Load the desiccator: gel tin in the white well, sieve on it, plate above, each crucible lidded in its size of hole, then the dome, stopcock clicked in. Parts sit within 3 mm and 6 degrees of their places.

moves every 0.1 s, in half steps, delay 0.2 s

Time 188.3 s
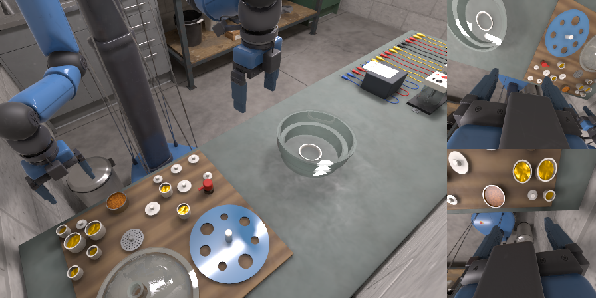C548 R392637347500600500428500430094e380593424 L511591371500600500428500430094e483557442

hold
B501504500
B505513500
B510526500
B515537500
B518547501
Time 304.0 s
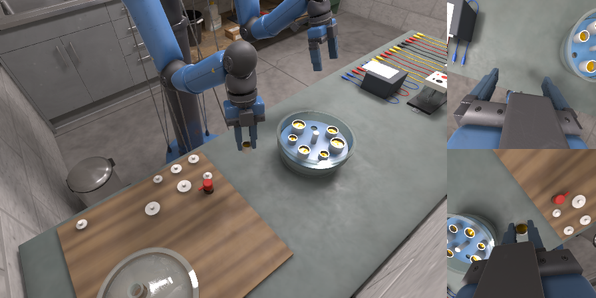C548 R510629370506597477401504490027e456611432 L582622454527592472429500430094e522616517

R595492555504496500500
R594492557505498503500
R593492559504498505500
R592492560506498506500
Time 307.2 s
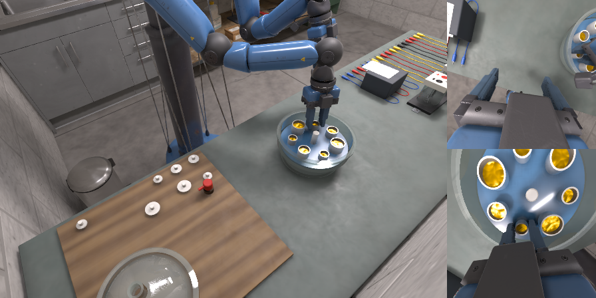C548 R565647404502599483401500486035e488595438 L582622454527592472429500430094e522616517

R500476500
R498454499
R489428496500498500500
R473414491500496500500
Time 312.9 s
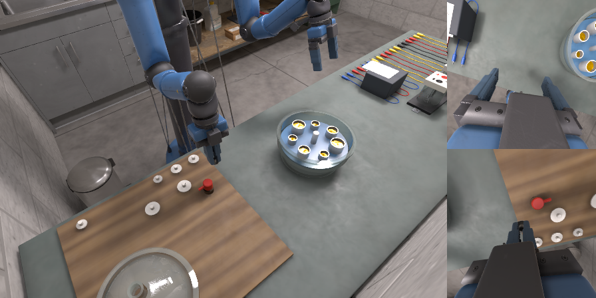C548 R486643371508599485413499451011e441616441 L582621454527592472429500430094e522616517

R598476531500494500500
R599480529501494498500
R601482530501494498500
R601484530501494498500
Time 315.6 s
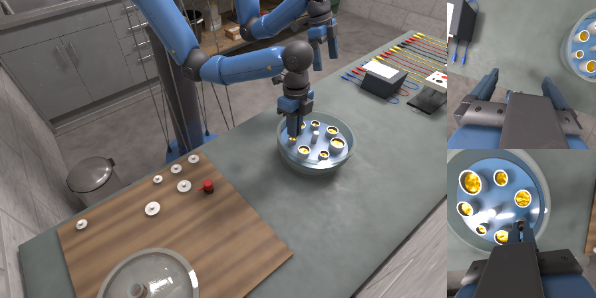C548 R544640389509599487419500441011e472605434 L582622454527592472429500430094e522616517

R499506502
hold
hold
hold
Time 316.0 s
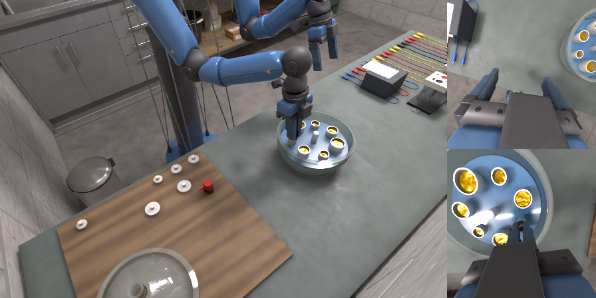C548 R544642389510599486419500441011e471605434 L582621454527592472429500430094e522616517

R500500500500500500510
R500500500500500500509
hold
hold
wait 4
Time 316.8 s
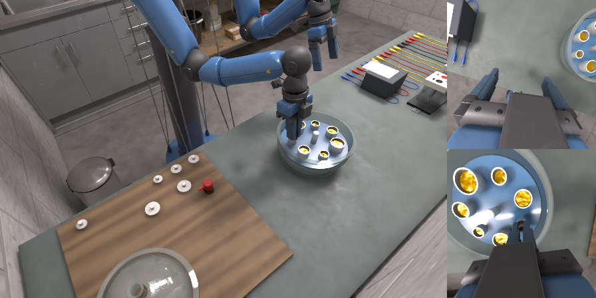C548 R544642389510599486419500441011e471605434 L582622454527592472429500430094e522616517

hold
hold
R498488499
R498466499
R479452499
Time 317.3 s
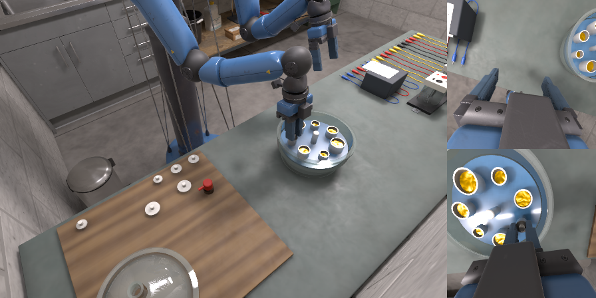C548 R544642389510599486419500441020e471605434 L582622454527592472429500430094e522616517

R444450499500498500500
R415466498500496500504
R397490496498494499500
R390512497498494499500
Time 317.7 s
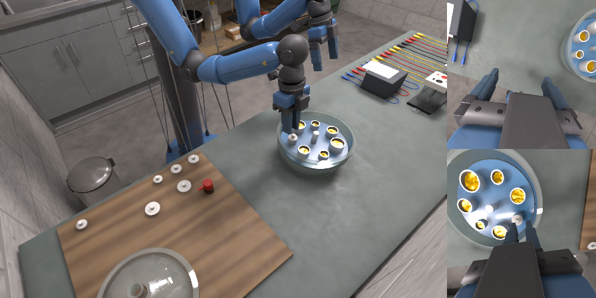C548 R539633388510599486420500440020e469606434 L582622454527592472429500430094e522616517

R390522497500496500500
R391528495502496501500
R393530496501494503500
R392532498501494503500
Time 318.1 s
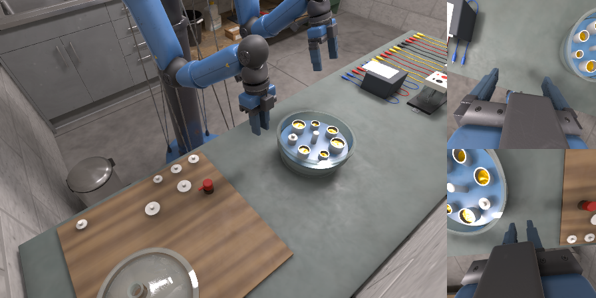C548 R516634388512598486422500437024e453613439 L582621454527592472428500430094e522616517

R392532498501496503500
R393532496499496502500
R394532497500496500500
R403528498500496500500
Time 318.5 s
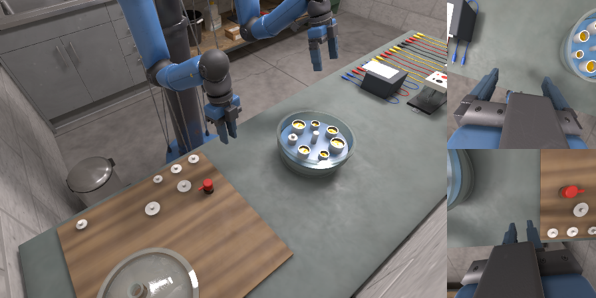C548 R492641387511599487425500434024e438617448 L582622454527592472428500430094e522616517

R419524498499496502500
R438518498
R460512497
R480506498
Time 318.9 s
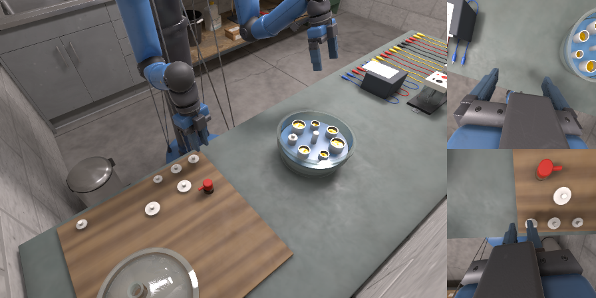C548 R471647386512598488427501432024e429618459 L582621454527592472428500430094e522616517

R493504500
hold
R500500500500498500500
R500498500
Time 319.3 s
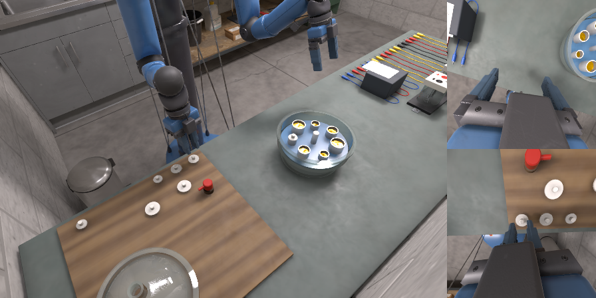C548 R465649386512598487427500432024e428618462 L582622454527592472429500430094e522616517

hold
hold
hold
R500516500
R500532500
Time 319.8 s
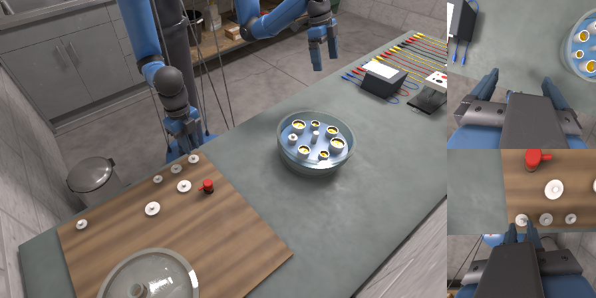C548 R465649386512598487428500431024e428618462 L582622454527592472429500430094e522616517

R500540500
R500538500
R500530500
R499520502
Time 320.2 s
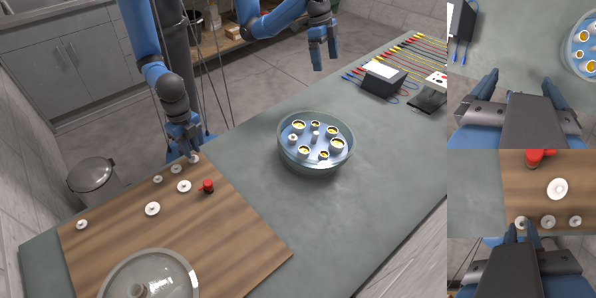C548 R465655386512599488428500431024e427618464 L582622454527592472429500430094e522616517

hold
R500502500
hold
R500500500500500500483
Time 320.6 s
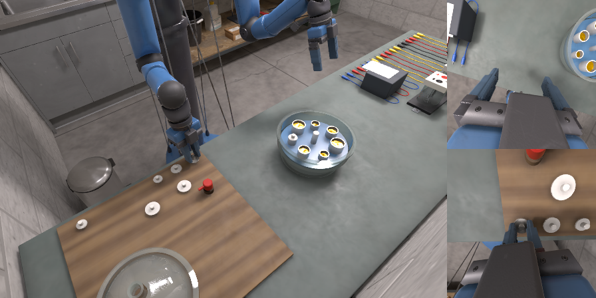C548 R465659386512599488428500431024e427618465 L582622454527592472429500430094e522616517

hold
hold
R500498500
hold
hold
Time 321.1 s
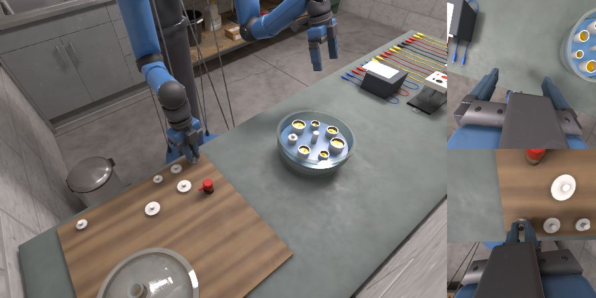C548 R465659386512599487428500431012e427618465 L582622454527592472429500430094e522616517

hold
R500500500500500500504
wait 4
R503478499
R510458499
R537446497
R565444493
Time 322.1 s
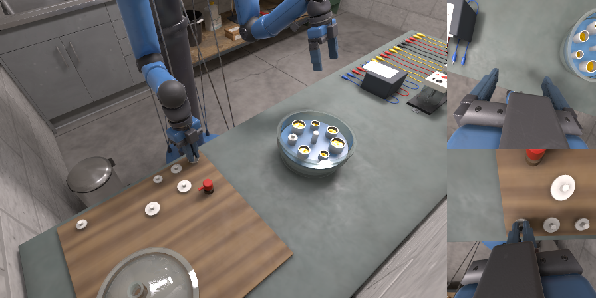C548 R466658386512598487428500431011e427618464 L582622454527592472429500430094e522616517

R586450489
R598460489
R603464488
R602468487
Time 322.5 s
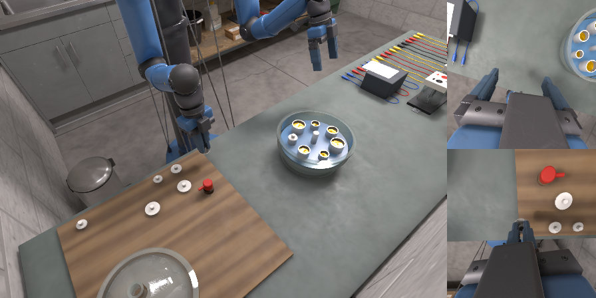C548 R478646384511599487428499431011e432618454 L582621454527592472429500430094e522616517

R601470488
R602468489
R603468488
R602470487500498500500
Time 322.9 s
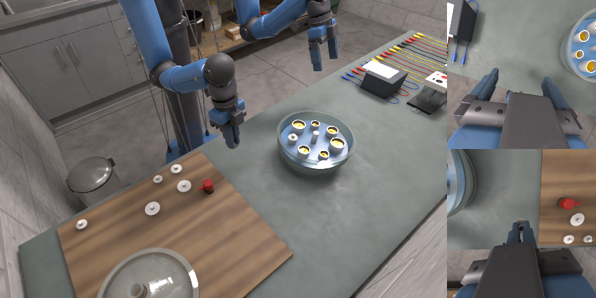C548 R501639381511599487428499431011e445616441 L582622454527592472429500430094e522616517

R602470487
R601470488
R601472488
R598480489
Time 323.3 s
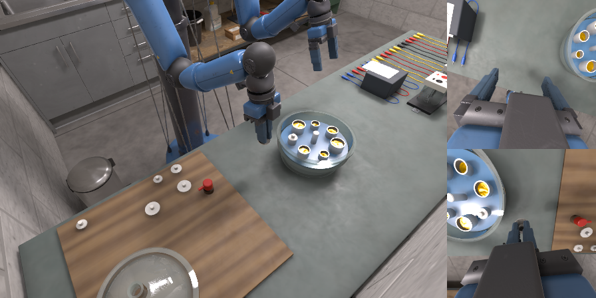C548 R523632379511599488428499431011e461609432 L582622454527592472429500430094e522616517

R585494491
R565508493
R538516495
R515518498
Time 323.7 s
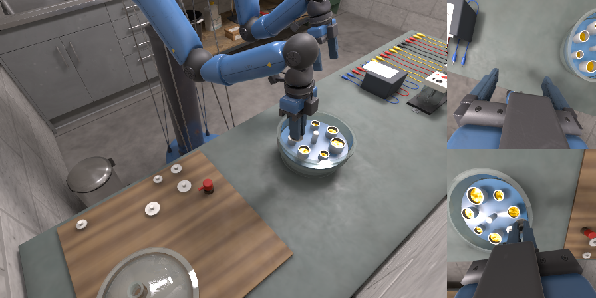C548 R544629376511599488428499430011e476599426 L582622454527592472429500430094e522616517

R503512499
hold
hold
hold
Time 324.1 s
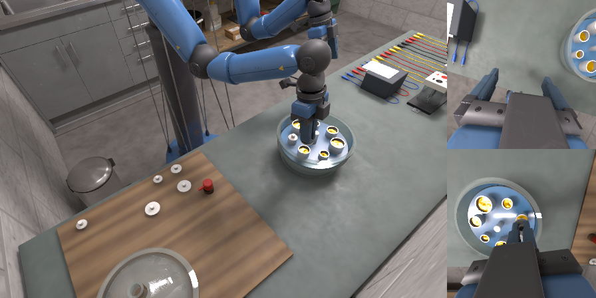C548 R550632376511599488428500430011e479597425 L582622454527592472429500430094e522616517

hold
R498518499
R498534499
R499536502
R499530502
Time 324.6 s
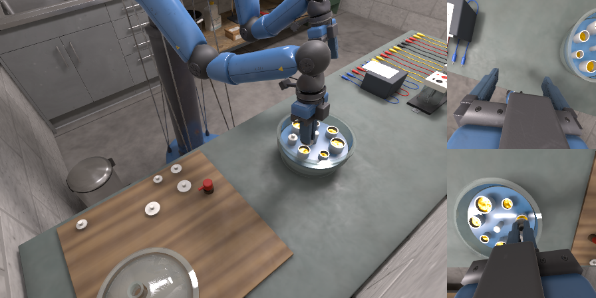C548 R550633376511599488428500430011e479597425 L582622454527592472429500430094e522616517

R500522500
R500514500
R500506500
hold
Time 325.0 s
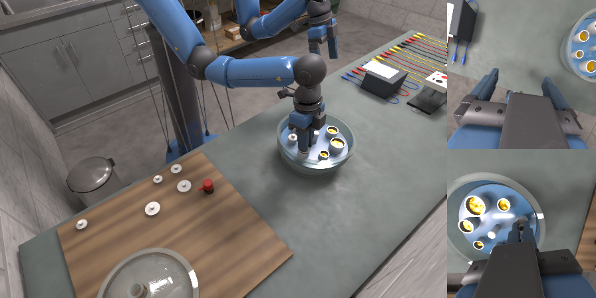C548 R550640376511599488428500430011e478598426 L582622454527592472429500430094e522616517

hold
R500500500500500500510
R500500500500500500509
hold
hold
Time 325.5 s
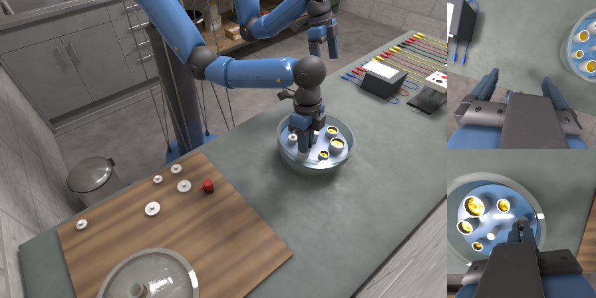C548 R550641376512599488428500430011e478599426 L582621454527592472429500430094e522616517

hold
R499500502
R497488501
R497468501
R477456495
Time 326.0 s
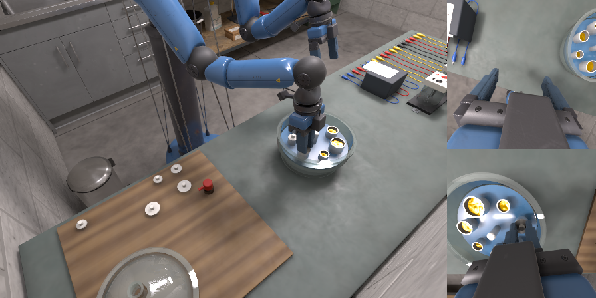C548 R550641376512599488428500430020e477599426 L582622454527592472429500430094e522616517

R439462489
R409480485500500500504
R395496481
R390510481
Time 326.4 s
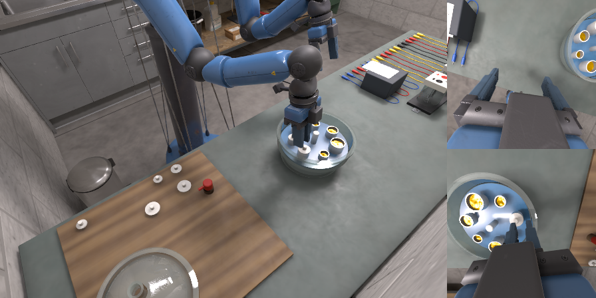C548 R544634375512599487428500430020e474600426 L582622454527592472429500430094e522616517

R390516481502502501500
R392518482
R395520481
R393520480
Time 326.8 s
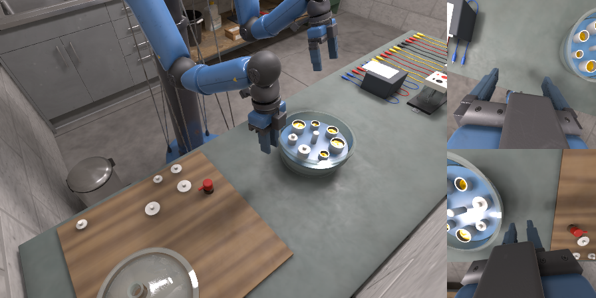C548 R520635370512599488428500431024e460608428 L582621454527592472428500430094e522616517

R392518482
R392518482
R392518482500502500500
R395518481
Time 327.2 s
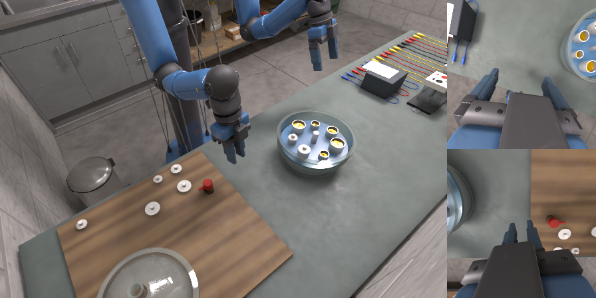C548 R497639366512599488428500431024e447613433 L582622454527592472428500430094e522616517

R396518482
R405522483
R420524485499502502500
R445522490
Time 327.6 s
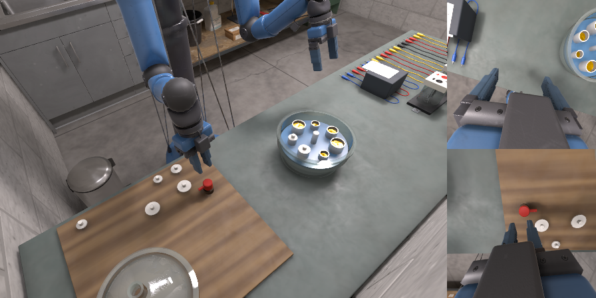C548 R473643362512599488427501431024e438616438 L582621454527592472428500430094e522616517

R468520495
R487516499
hold
R500500500
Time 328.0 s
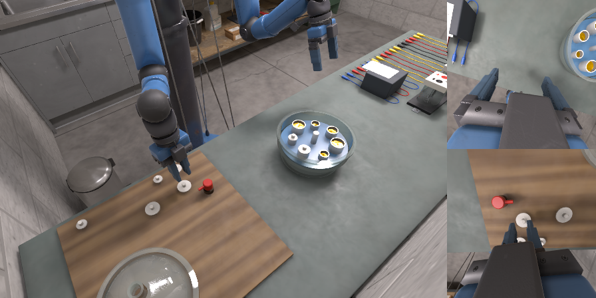C548 R461648360512598488427501432024e435616440 L582621454527592472429500430094e522616517

hold
hold
hold
R500514500
R500532500
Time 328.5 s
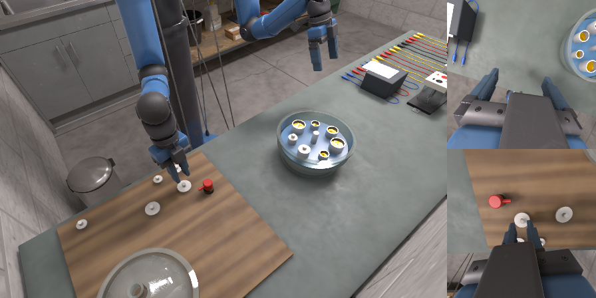C548 R460649360512599488427500432024e435617440 L582622454527592472429500430094e522616517

R500540500
R500538500
R500530500
R499520502
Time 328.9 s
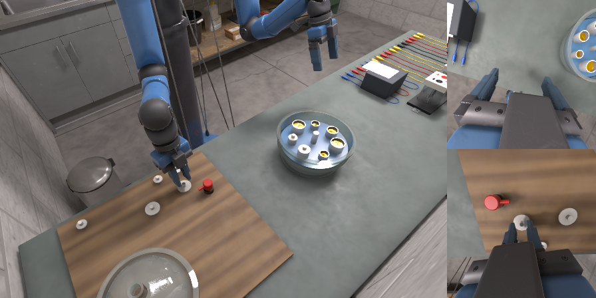C548 R460655360512599488427500432024e434617442 L582622454527592472429500430094e522616517

hold
hold
R500498500500500500483
hold
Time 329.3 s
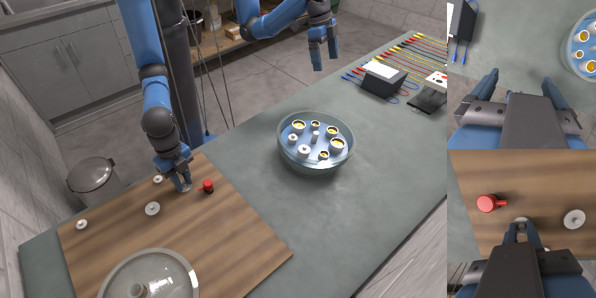C548 R460659360512599488427500432024e434617443 L582622454527592472429500430094e522616517

hold
hold
hold
hold
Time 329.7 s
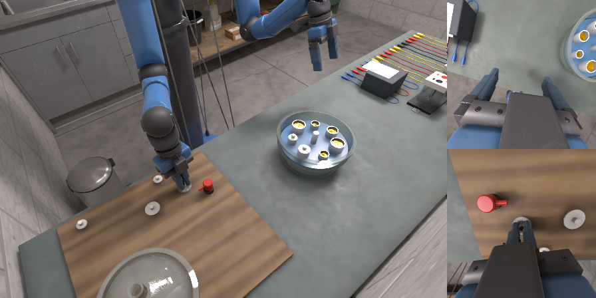C548 R460659360512599488427500432011e434617443 L582622454527592472429500430094e522616517

hold
R500500500500500500504
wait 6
R500478500
R506454501
R528436512
R551428524
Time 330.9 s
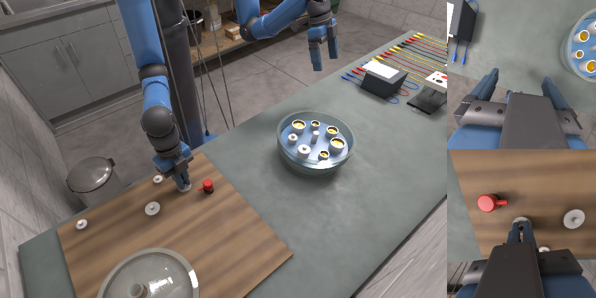C548 R460658360512599488427500432011e434617443 L582622454527592472429500430094e522616517

R573434534500498500500
R586448540
R594460542
R598468543499498497500
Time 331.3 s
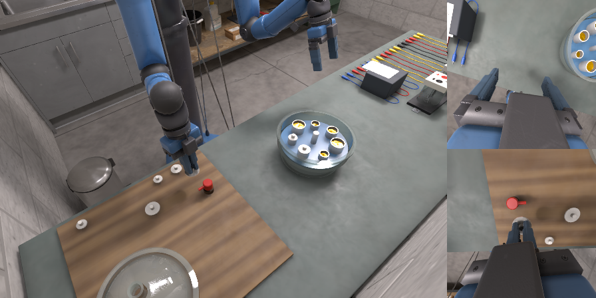C548 R470643364511599487427500432011e437616440 L582621454527592472429500430094e522616517

R600474544498498496500
R601478545498498496500
R601482545498498496500
R600484547
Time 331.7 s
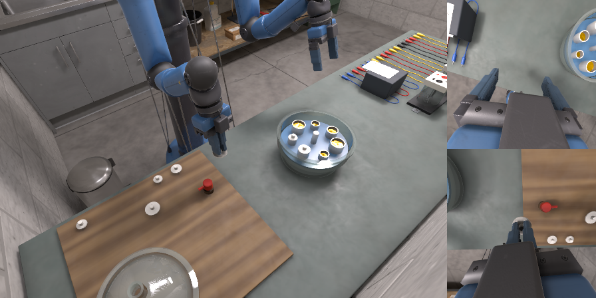C548 R491636374512598486428499431011e443616439 L582622454527592472429500430094e522616517

R602486548501498498500
R600486547
R600486547503498499500
R600486547
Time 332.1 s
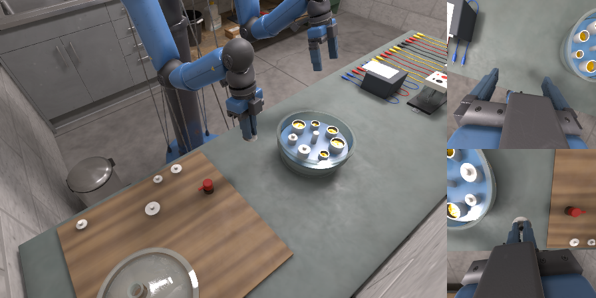C548 R513632384513598485428499430011e452613438 L582621454527592472429500430094e522616517

R599488546503498502500
R594490545503498502500
R584496539502498501500
R567502531
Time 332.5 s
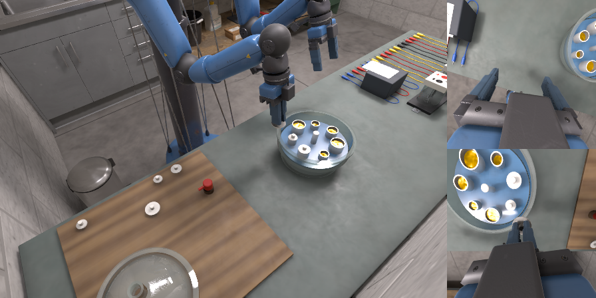C548 R535629394512598487429500430011e466608437 L582621454527592472429500430094e522616517

R543508521
R522512511
hold
R500502500
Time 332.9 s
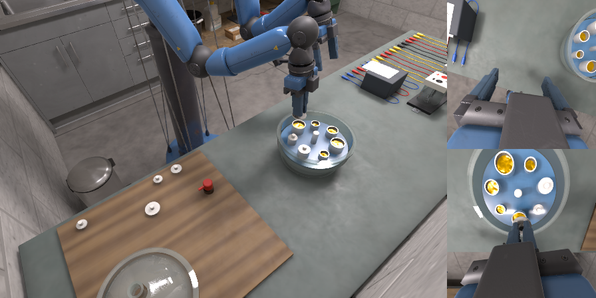C548 R550630401512599488430499429011e476604437 L582622454527592472429500430094e522616517

hold
hold
hold
R500516500
R500532500
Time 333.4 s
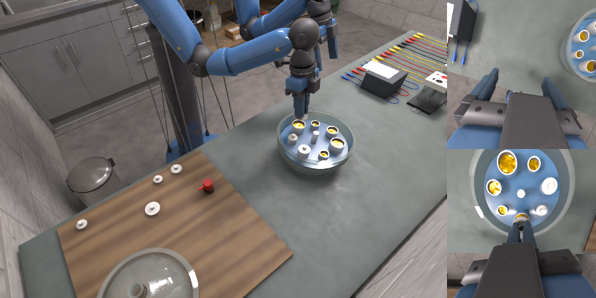C548 R551631401512599488430500429011e476604438 L582622454527592472429500430094e522616517

R500536500
R500532500
R500522500
R500514500
